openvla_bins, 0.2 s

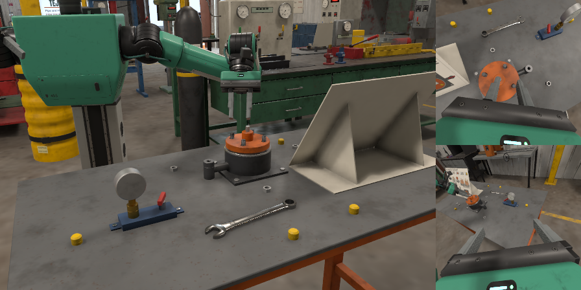R -540 -216 883, 76 62 -20, -50 35 -79, 110. L 61 -84 998, -5 98 -21, -99 -2 12, 36. Base. Camera 426, -2 -94 -35

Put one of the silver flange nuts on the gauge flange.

128 128 128 128 128 128 255 98 123 123 149 88 115 80 128 128 128
